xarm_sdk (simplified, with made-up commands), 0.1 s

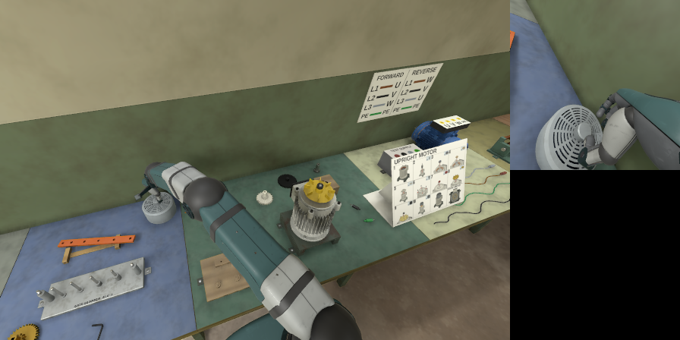R 759 325 882, 0 0 -100, 91 40 0, 25, tips 16 19 106, 16 75 108, 6 44 74. Base. Head -20 43. Camera 18 145 1629, 69 -25 -68, -34 -94 0
arm.set_servo_cartesian([758.7, 325.5, 882.1, -179.8, 0.0, 113.8])
arm.set_gripper_position(223)
arm.move_thumb(16.4, 19.0, 106.5)
arm.move_index(16.2, 75.0, 108.1)
arm.move_middle(6.3, 43.6, 74.1)
base.move(0.0, 0.0, 0.0)
head.move(-20.0, 43.0)

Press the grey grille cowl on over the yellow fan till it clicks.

arm.set_servo_cartesian([759.6, 325.2, 868.0, -179.8, 0.0, 113.8])
arm.set_gripper_position(222)
arm.move_thumb(16.4, 19.6, 106.4)
arm.move_index(15.8, 75.0, 108.0)
arm.move_middle(6.3, 43.5, 73.6)
